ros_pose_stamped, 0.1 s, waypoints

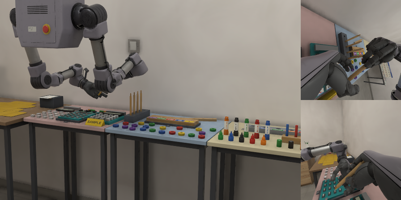R 442 -31 226, -41 58 -71, 54 77 33, 4, tips 15 36 124, 21 57 125, 5 53 124, -12 43 56, -28 40 51. L 415 -4 180, -56 -83 -3, -69 44 57, 48, tips 15 -15 124, 23 -78 125, 5 -78 125, -11 -40 66, -27 -38 59. Base. Camera -1507 -1339 526, 87 46 -17, 47 -88 1
right_pose: {position: {x: 0.4423, y: -0.0309, z: 0.2260}, orientation: {x: -0.221, y: -0.897, z: -0.253, w: 0.288}}
right_gripper: {position: 0.0037}
right_thumb: {thumb_x: 0.0149, thumb_y: 0.0362, thumb_z: 0.1241}
right_index: {index_x: 0.0213, index_y: 0.0572, index_z: 0.1254}
right_middle: {middle_x: 0.0050, middle_y: 0.0527, middle_z: 0.1240}
right_ring: {ring_x: -0.0118, ring_y: 0.0426, ring_z: 0.0556}
right_little: {little_x: -0.0277, little_y: 0.0400, little_z: 0.0510}
left_pose: {position: {x: 0.4147, y: -0.0039, z: 0.1795}, orientation: {x: 0.514, y: -0.503, z: 0.128, w: 0.683}}
left_gripper: {position: 0.0481}
left_thumb: {thumb_x: 0.0147, thumb_y: -0.0148, thumb_z: 0.1241}
left_index: {index_x: 0.0233, index_y: -0.0779, index_z: 0.1250}
left_middle: {middle_x: 0.0050, middle_y: -0.0779, middle_z: 0.1250}
left_ring: {ring_x: -0.0113, ring_y: -0.0403, ring_z: 0.0659}
left_little: {little_x: -0.0271, little_y: -0.0379, little_z: 0.0592}
base: {forward: 0.0000, left: 0.0000, turn_left: 0.000}

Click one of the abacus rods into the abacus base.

right_pose: {position: {x: 0.4427, y: -0.0322, z: 0.2260}, orientation: {x: -0.221, y: -0.897, z: -0.253, w: 0.288}}
right_gripper: {position: 0.0000}
right_thumb: {thumb_x: 0.0169, thumb_y: 0.0472, thumb_z: 0.1201}
right_index: {index_x: 0.0203, index_y: 0.0496, index_z: 0.1226}
right_middle: {middle_x: 0.0050, middle_y: 0.0518, middle_z: 0.1235}
right_ring: {ring_x: -0.0116, ring_y: 0.0426, ring_z: 0.0556}
right_little: {little_x: -0.0275, little_y: 0.0401, little_z: 0.0509}
left_pose: {position: {x: 0.4353, y: 0.0308, z: 0.1811}, orientation: {x: 0.515, y: -0.504, z: 0.128, w: 0.681}}
left_gripper: {position: 0.0480}
left_thumb: {thumb_x: 0.0150, thumb_y: -0.0146, thumb_z: 0.1240}
left_index: {index_x: 0.0233, index_y: -0.0780, index_z: 0.1250}
left_middle: {middle_x: 0.0050, middle_y: -0.0778, middle_z: 0.1251}
left_ring: {ring_x: -0.0114, ring_y: -0.0403, ring_z: 0.0660}
left_little: {little_x: -0.0272, little_y: -0.0378, little_z: 0.0593}
base: {forward: 0.0002, left: -0.0002, turn_left: 0.001}
